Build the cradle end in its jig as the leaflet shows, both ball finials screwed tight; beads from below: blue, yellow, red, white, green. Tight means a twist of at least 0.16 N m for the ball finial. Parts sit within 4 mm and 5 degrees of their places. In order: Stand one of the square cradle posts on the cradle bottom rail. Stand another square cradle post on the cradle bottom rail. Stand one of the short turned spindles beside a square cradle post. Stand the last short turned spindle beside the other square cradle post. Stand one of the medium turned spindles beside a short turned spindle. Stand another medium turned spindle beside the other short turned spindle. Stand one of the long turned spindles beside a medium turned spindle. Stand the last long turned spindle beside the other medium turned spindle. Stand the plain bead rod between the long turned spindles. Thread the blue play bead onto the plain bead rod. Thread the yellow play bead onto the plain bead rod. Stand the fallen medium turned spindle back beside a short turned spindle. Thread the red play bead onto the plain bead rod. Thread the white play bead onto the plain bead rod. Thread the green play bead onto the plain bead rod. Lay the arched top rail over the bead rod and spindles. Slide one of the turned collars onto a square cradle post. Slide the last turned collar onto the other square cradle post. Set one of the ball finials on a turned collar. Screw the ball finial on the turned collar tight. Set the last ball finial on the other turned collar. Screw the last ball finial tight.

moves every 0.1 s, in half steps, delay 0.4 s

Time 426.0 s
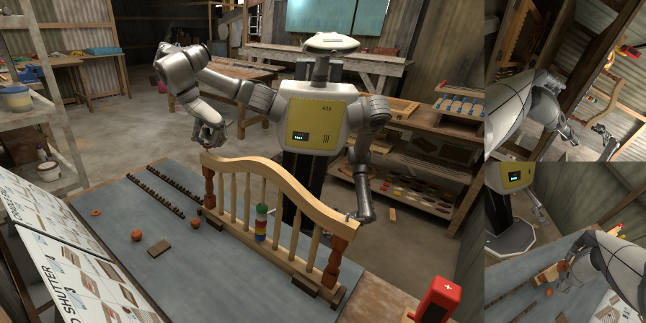C530 R478588428484598509597517481012t516531622i518572623m507547572r490545564e436539507 L604691461439423480538450578104t509510633i525388635m506387635r489387631e660662556

R503510502
R503510502
R503508502
R502506501
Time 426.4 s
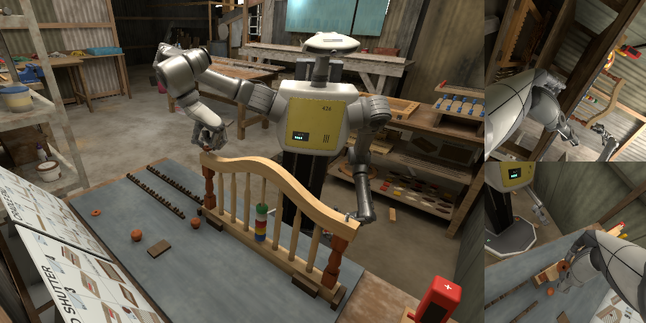C530 R477591428484598509597517481012t516531622i518572623m507547572r490545564e436539507 L604691461439423480538450578104t509510633i525388635m506387635r489387631e660662556

R502504501
hold
hold
hold
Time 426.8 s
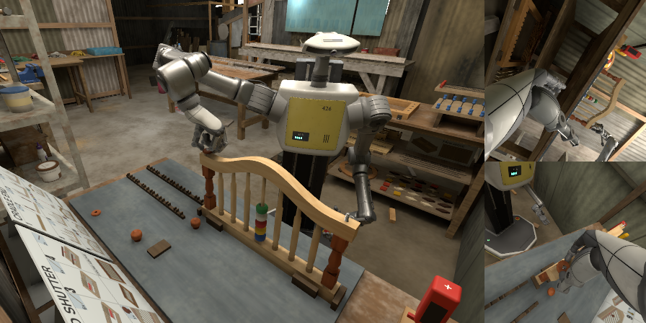C530 R477593428484598509597517481012t516531622i518572623m507547572r490545564e435540507 L604691461439423480538450578104t509510633i525388635m506387635r489387631e660662556

Rt500502500i500499500
Rt500499500i500499500
Ri500501500
hold
Rt500499500i500502500
Rt500497500i500502500m500500501r500500501
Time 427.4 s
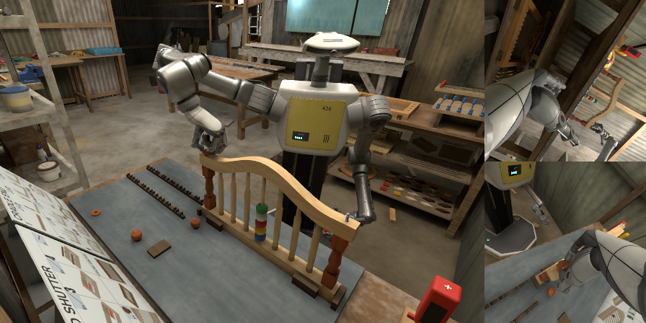C530 R477593428484598509597517481013t516531622i518572623m507547572r490545564e435540507 L604691461439423480538450578104t509510633i525388635m506387635r489387631e660662556

Rt499494500i499506500m500500504r500499504
Rt499494500i499505500m499500506r500499505
Ri499503500m499500506r500499505
hold
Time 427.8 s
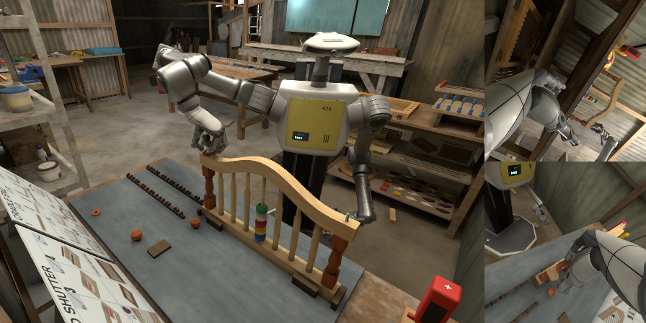C530 R477593428484598509597517481015t516530622i518573623m507547572r490545564e435540507 L604691461439423480538450578104t509510633i525388635m506387635r489387631e660662556

R503494502m500500502r500500502
R503488502
R501476503
R497464501500502500500
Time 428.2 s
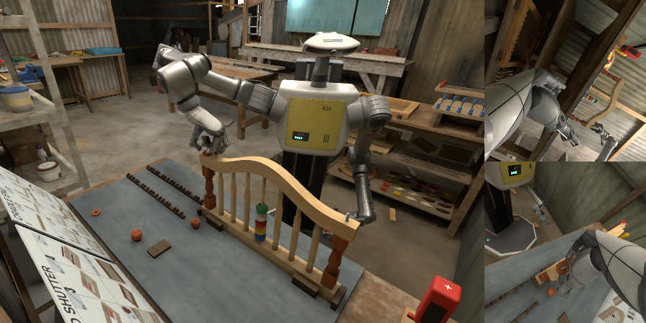C530 R477593428484598509597517481023t515524622i517578623m506547579r490543570e435540507 L604691461439423480538450578104t509510633i525388635m506387635r489387631e660662556

R483464501500508500500
R460474501500516500500
R436486500497526501500
R419498501496534500500
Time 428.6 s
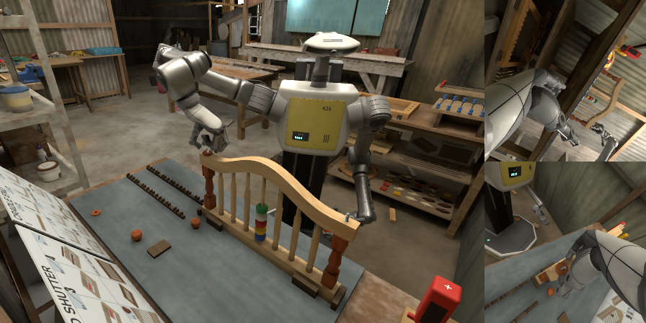C530 R477590428484598508597517481023t515523622i517578623m507547580r490544571e436539508 L604691461439423480538450578104t509510633i525388635m506387635r489387631e660662556

R410506500496538500500e492512540
R408510499497536501500e495510535
R410514500496536502500e494514529
R411524499496538502500e494516529
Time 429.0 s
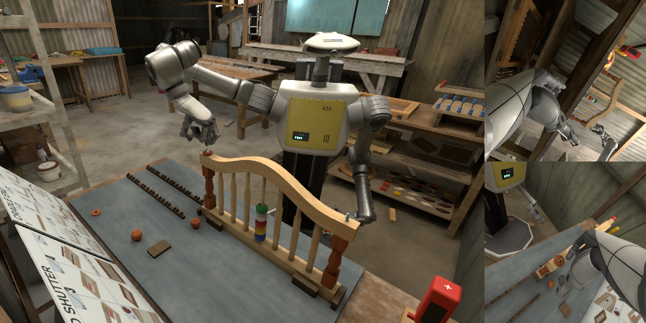C530 R466585428486599510593517466023t515523622i517578623m507547580r490544571e434541514 L604691461439423480538450578104t509510633i525388635m506387635r489387631e660662556

R413536500497538501500
R416548502496538500500
R419558501494538501500
R421564502496538502500
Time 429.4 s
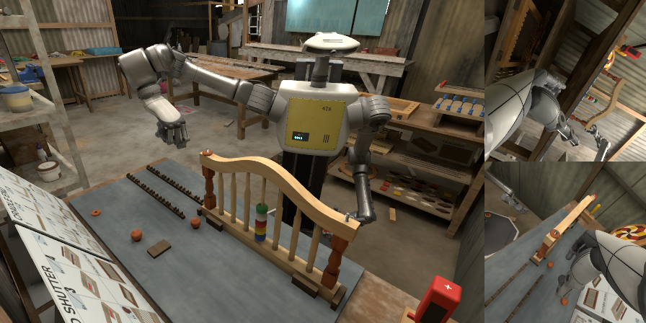C530 R446589428489599511580515441024t515523622i517578623m507547580r490544571e433544521 L604691461439423480538450578104t509510633i525388635m506387635r489387631e660662556

R422568501496538502500
R422568501494538501500
R421570502494538501500
R421568502496538502500
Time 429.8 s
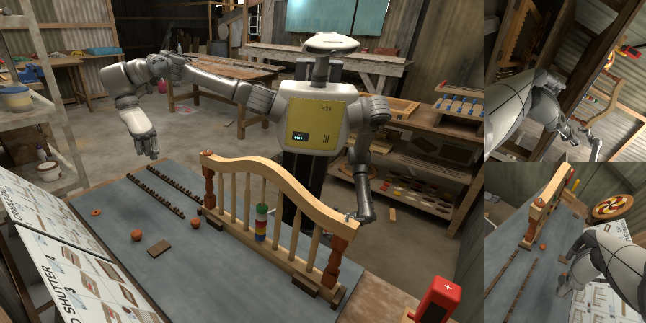C530 R427600428493599511559513421024t515523622i517578623m507547580r490544571e431548525 L604691461439423480538450578104t509510633i525388635m506387635r489387631e660662557

R421568502496538502500
R422568501494538501500
R422570501494538501500e496512476
R422570501496538502500e498508466
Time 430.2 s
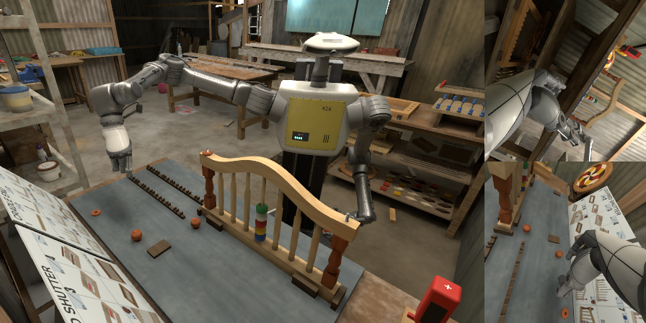C530 R409616428497599511534511407024t515523622i517578623m507547580r490544571e430551525 L604691461439423480538450578104t509510633i525388635m506387635r489387631e660662556

R423566502496536502500
R429562500496534502500
R443550500496528502500
R464532501496518502500
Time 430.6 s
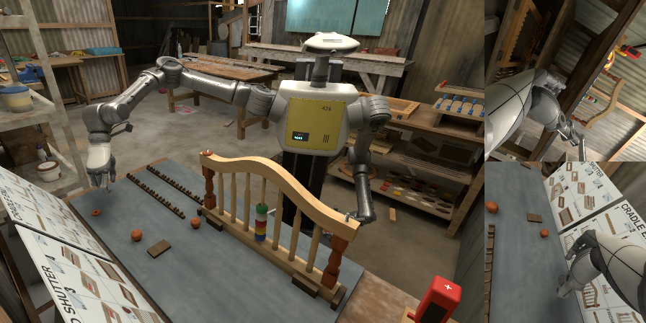C530 R391631428500600508506508401024t515523622i517578623m507547580r490544571e429554519 L604691461439423480538450578104t509510633i525388635m506387635r489387631e660662556

R483516501498510503500
R496504500
hold
hold
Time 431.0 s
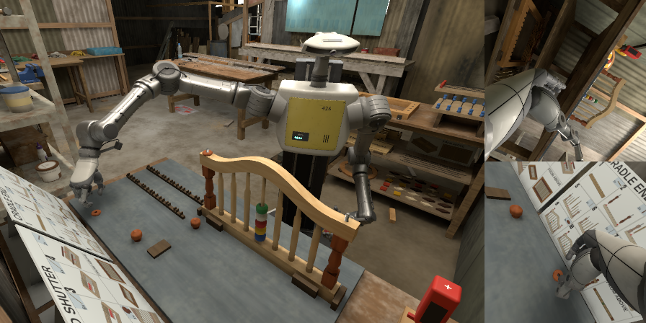C530 R377644428502600506483506402024t515523622i517578623m507547580r490544571e429558513 L604691461439423480538450578104t509510633i525388635m506387635r489387631e660662556

R502498501500500500500
hold
hold
R504496500
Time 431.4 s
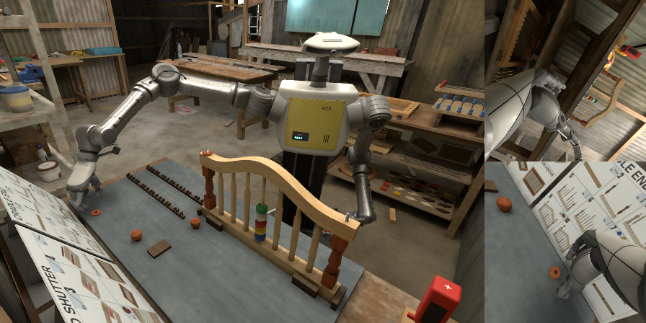C530 R375645428501600506480506402024t515523622i517578623m507547580r490544571e429558512 L604691461439423480538450578104t509510633i525388635m506387635r489387631e660662556

hold
hold
R503504502
R503512502
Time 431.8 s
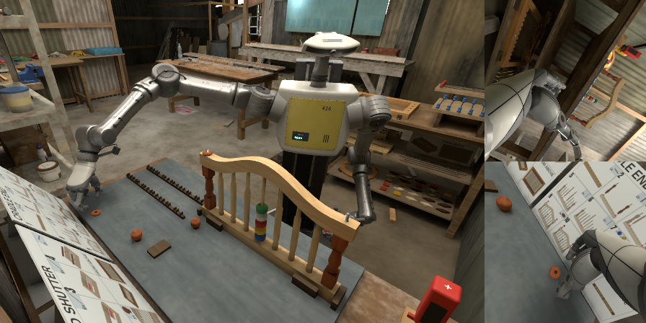C530 R375645428501600506480506402024t515523622i517578623m507547580r490544571e429558512 L604691461439423480538450578104t509510633i525388635m506387635r489387631e660662556

R503522502
R502528501
R503532502
R504530500
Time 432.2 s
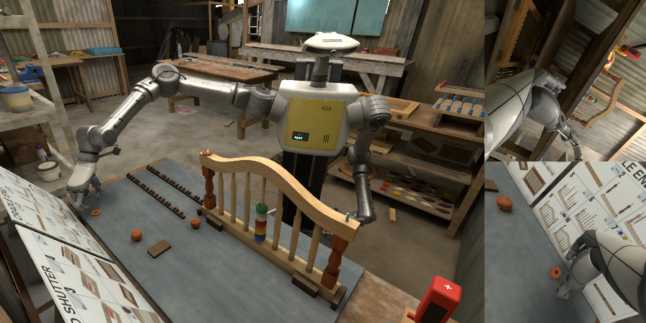C530 R376647428501600506480506402024t515523622i517578623m507547580r490544571e429559511 L604691461439423480538450578104t509510633i525388635m506387635r489387631e660662556

R504522500
R502514501
R501506503
hold
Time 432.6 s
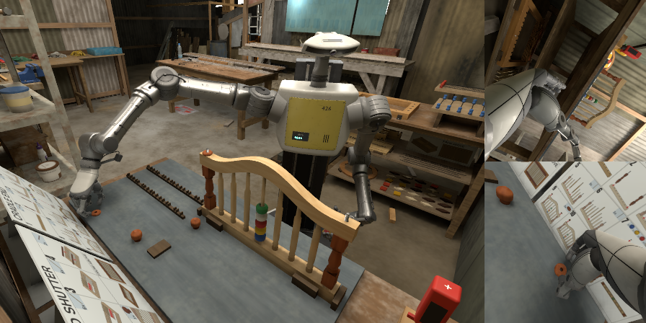C530 R376654428501600506480506402024t515523622i517578623m507547580r490544571e428562509 L604691461439423480538450578104t509510633i525388635m506387635r489387631e660662556

hold
Rt500502500i500499500
Rt501505500i501496501
hold
Rt501505500i501495500
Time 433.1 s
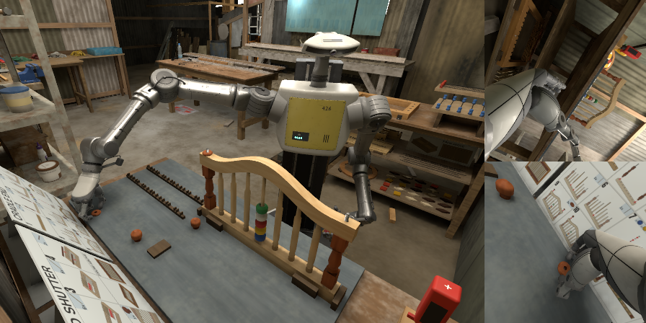C530 R376656428501600506480506402023t515523622i517578623m507547580r490544571e428563509 L604691461439423480538450578104t509510633i525388635m506387635r489387631e660662556

Rt501505500i500495500
Rt501505500i500495500
Rt500501500i500499500
Rt500502499i500497499m500500499r500500499
Rt500503499i501496498m500500497r500500497
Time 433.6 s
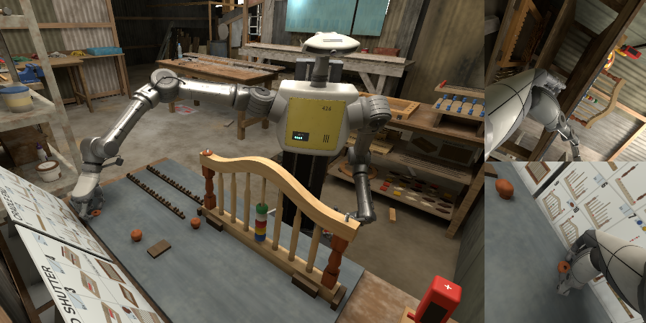C530 R376656428501600506480506402015t516530622i518574624m507547580r490544571e428563509 L604691461439423480538450578104t509510633i525388635m506387635r489387631e660662556

R502498501t500504499i501495499m500500496
R502494501t500504499r500500497
R502488501t500504499m500500497r500500497
R504482500t500504499m500500497r500500497
R507470500t500504499m500500497r500501498
R512460496e503480507
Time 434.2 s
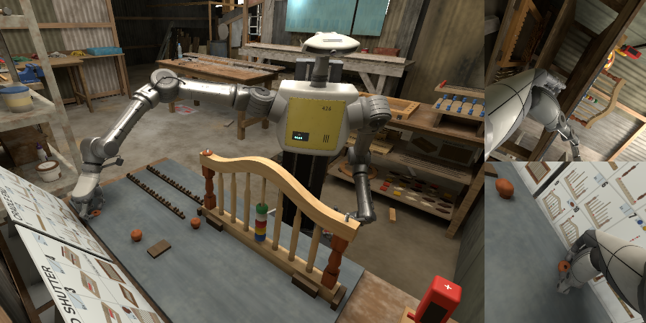C530 R376656428501600506480506402014t516530622i518573623m507547576r490544568e428563509 L604691461439423480538450578104t509510633i525388635m506387635r489387631e660662556

R533454485500498500500t500505499m500501498r500501499e505472508
R555450473
R573448463501498498500
R584448456501496498500
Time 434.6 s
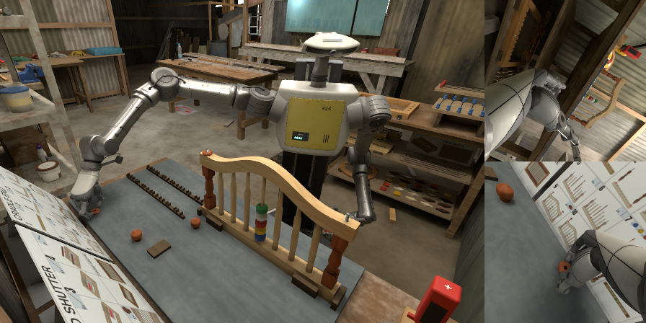C530 R376652428501600506480506402013t516530622i518572623m507547573r490544565e428560511 L604691461439423480538450578104t509510633i525388635m506387635r489387631e660662556

R591448453501496498500
R591446453501496498500e509476494
R590446455501496498500e509476489
R590446455501496498500e508478484
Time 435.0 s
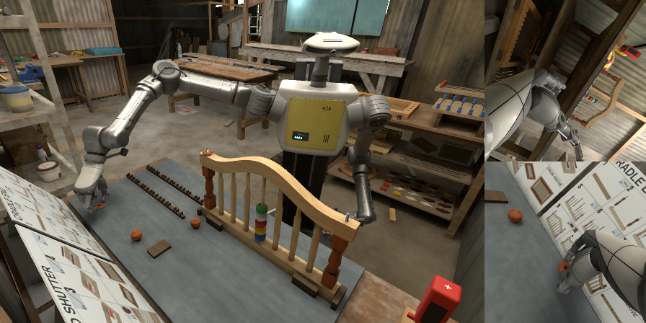C530 R389642421501600506482506402013t516531622i518572623m507548571r490545564e430554513 L604691461439423480538450578104t509510633i525388635m506387635r489387631e660662556

R590448455501496498500e509478478
R591448453501496498500
R591448453501496498500
R591448453501496498500
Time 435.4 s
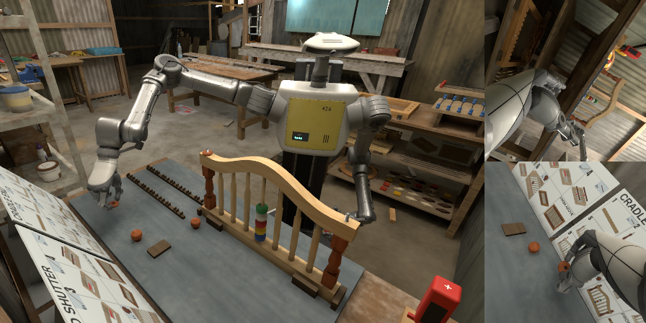C530 R408630410502600507485507401013t516531622i518572623m507548571r490545564e431549512 L604691461439423480538450578104t509510633i525388635m506387635r489387631e660662556

R588448454501496498500
R588448454501496498500e523470453
R591448453501496498500
R591446453
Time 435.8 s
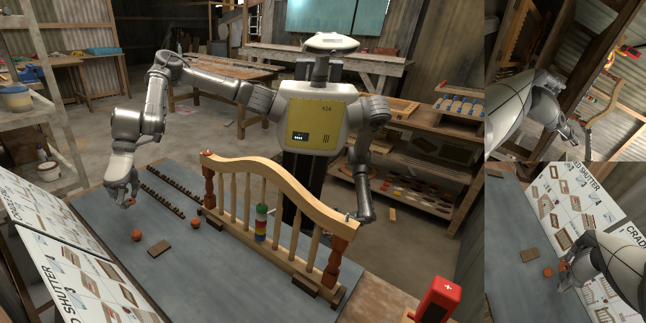C530 R428619400502600508487509401013t516531622i518572623m507548571r490545564e434544505 L604691461439423480538450578104t509510633i525388635m506387635r489387631e660662556

R590448455501496498500
R590450455e537468445
R590454457500496500500
R595458461502496501500
